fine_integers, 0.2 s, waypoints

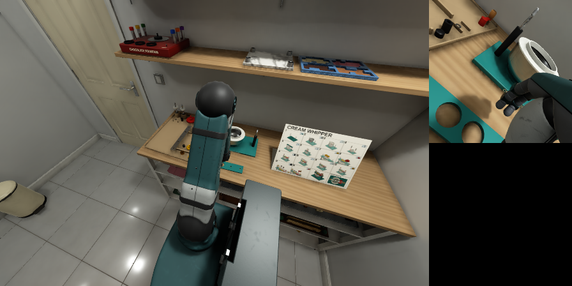R 102 -425 57, 1 -1 -100, 5 -100 1, 63, tips 15 7 125, 22 86 125, 4 85 125. Base. Head -70 47. Camera -33 98 796, 23 -64 -73, -94 -35 0
10250,-42465,5709,31305,780,163,6336,1510,722,12475,2155,8580,12536,388,8536,12480,0,0,0,-12185,8246

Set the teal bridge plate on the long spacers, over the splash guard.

10250,-42466,4002,31307,798,189,6336,1510,733,12477,2151,8642,12531,393,8555,12483,-26,0,-1,-12183,8246
